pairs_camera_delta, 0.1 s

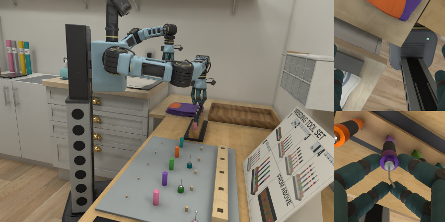R 168 -45 1283, -7 95 29, 26 30 -92, 14, tips 19 -15 131, 19 15 131, -19 7 128, -19 -7 128. L 4 -285 1493, -7 95 29, 21 30 -93, 112, tips 19 66 131, 19 -66 131, -19 -66 131, -19 66 131. Base. Camera 466, 6 -95 -29

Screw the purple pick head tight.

R: position x=-1 y=-2 z=+3 rotation rx=-0.6 ry=+10.7 rz=+3.2 grip=-14 thumb thumb_x=+0 thumb_y=+2 thumb_z=-1 index index_x=+0 index_y=-4 index_z=-1 middle middle_x=+0 middle_y=-1 middle_z=-1 ring ring_x=+0 ring_y=+1 ring_z=-1 | L: position x=+0 y=+0 z=+0 | base forward=+0 left=+0 turn_left=+0.0
